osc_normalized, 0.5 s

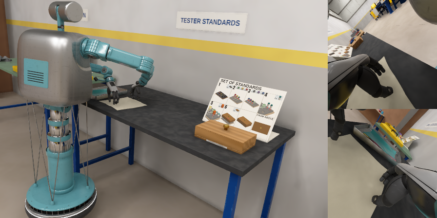R 458 -311 28, 0 0 -100, 44 90 0, 47, tips 15 16 124, 21 78 125, 4 78 125. L 275 -226 28, 0 -1 -100, 43 90 -1, 48, tips 15 -15 124, 21 -78 126, 4 -78 125. Base. Camera -1222 -1170 548, 89 33 -30, 37 -93 8

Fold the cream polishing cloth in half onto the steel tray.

[-0.002, 0.015, -0.067, 0.001, -0.001, -0.028, 0.01, 0.000, 0.000, 0.000, 0.000, 0.000, 0.000, 0.000, 0.000, 0.000, 0.017, 0.035, -0.062, 0.001, 0.000, -0.034, 0.00, 0.000, 0.000, 0.000, 0.000, 0.000, 0.000, 0.000, 0.000, 0.000, 0.000, 0.000, 0.000]
